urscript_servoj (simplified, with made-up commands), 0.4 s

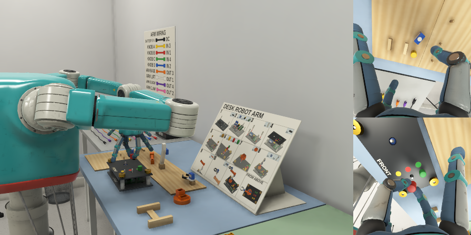R joints 78 35 -65 119 -96 98 -1, 342 -72 102, 1 0 -100, 16 -99 0, 9, tips 0 -12 122, 85 0 118, 0 11 122, -76 0 122. L joints 78 61 -77 95 -90 81 -77, 499 278 72, 1 1 -100, -61 -79 -1, 88, tips 0 51 123, 95 0 110, 0 -50 123, -97 0 108. Torso joints 380. Base. Camera -148 -1095 450, 54 82 -19, 83 -55 -1
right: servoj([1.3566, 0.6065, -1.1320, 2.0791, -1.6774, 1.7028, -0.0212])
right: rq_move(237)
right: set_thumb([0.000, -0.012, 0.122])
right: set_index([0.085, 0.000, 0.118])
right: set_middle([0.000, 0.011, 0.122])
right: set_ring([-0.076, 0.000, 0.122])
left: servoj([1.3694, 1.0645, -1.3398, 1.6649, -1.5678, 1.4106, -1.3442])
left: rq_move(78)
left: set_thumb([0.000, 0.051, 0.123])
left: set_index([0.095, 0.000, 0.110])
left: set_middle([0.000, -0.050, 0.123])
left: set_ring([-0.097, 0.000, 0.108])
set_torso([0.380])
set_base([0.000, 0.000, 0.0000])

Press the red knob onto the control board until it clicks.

right: servoj([1.3062, 0.6082, -1.1734, 2.0997, -1.7419, 1.6756, 0.0608])
right: rq_move(255)
right: set_thumb([0.000, 0.010, 0.108])
right: set_middle([0.000, -0.016, 0.102])
left: rq_move(77)
left: set_index([0.097, 0.000, 0.109])
left: set_middle([0.000, -0.051, 0.123])
set_base([0.000, 0.000, 0.0001])
